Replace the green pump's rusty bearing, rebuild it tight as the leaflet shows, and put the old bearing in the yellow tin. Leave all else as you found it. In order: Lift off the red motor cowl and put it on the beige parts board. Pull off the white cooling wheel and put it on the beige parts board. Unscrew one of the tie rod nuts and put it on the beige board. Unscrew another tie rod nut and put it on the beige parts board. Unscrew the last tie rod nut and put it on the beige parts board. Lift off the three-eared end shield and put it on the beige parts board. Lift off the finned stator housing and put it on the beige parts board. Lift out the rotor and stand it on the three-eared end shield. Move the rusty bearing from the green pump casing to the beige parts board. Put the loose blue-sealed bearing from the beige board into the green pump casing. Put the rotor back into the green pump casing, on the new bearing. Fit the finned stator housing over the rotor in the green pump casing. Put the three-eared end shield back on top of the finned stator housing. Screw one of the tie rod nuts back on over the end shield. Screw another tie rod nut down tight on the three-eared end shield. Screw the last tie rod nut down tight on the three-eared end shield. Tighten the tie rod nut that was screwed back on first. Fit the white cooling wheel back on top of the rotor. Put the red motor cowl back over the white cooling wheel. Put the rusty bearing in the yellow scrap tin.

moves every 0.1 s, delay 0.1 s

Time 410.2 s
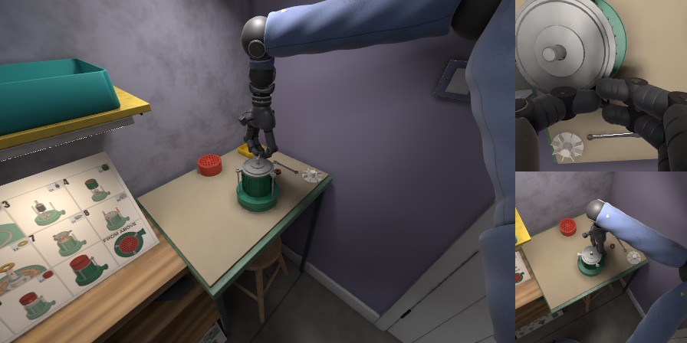C537 R503592402498600493441505580000t500488658i515504657m485512660e599490357 E492536

R498498499500497500500t500502499m500497499e496491496
Rt500499500m500501500e496491496
Rt500498500i500502500m500502500e497491496
R500495499501492500500t500497500i500504500m500504500e495485492
R501491499501481501500t500496500i500505500m500505500e496484491
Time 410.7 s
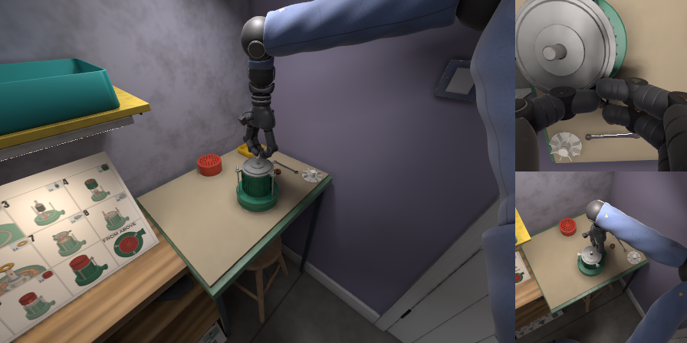C537 R502592402498600493439505579000t500487658i515505657m485513661e597485355 E492536

R501492499501467502500t500496500i500508502e498487492
R502495499501456503500t500497500i500508502e498489493
R503497499501451503500t500498500i500507502e498489493
R503497499501450503500m500500499
R503497499501450503500i500502501e497488493
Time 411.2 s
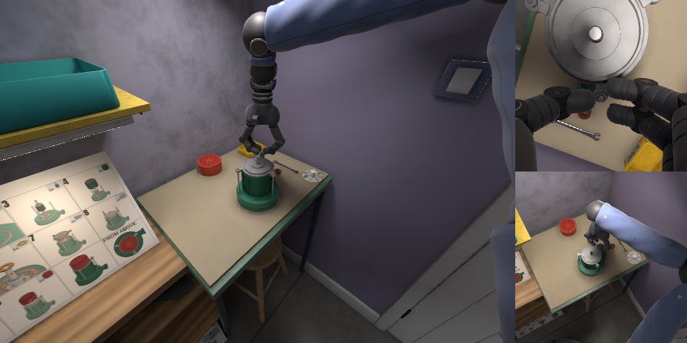C537 R504589402499600494404500527011t500483658i515514659m485517661e595476350 E492536

R502498499501450502500
R502497499502453502500
R502498498501458502500e504503500
R502498499501468502500
R501499499501478501500
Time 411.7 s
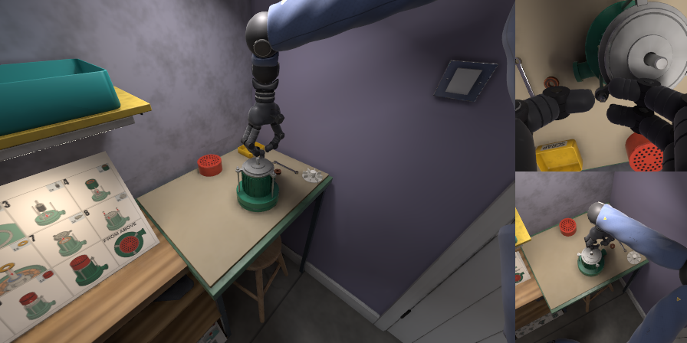C537 R506589402499600495418496443012t500482658i515516660m485517660e595472347 E492536

R499498499500489500500
hold
hold
hold
R500498499
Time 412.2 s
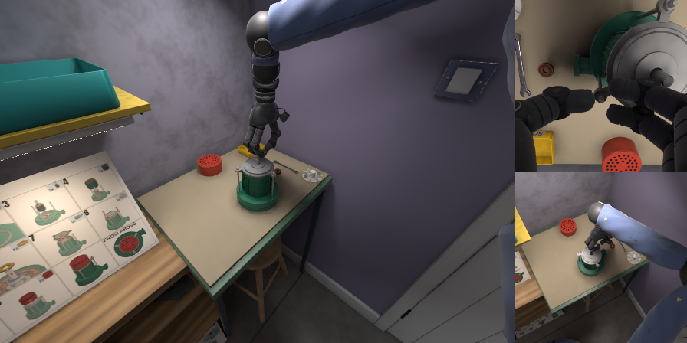C537 R506589402499600495432496427012t500482658i515516660m485517660e594471346 E492536

R500497499501497500500
R500498500501480501500
R500500500500461502500
R499501501500452502500
R499501502501451502500e489489495
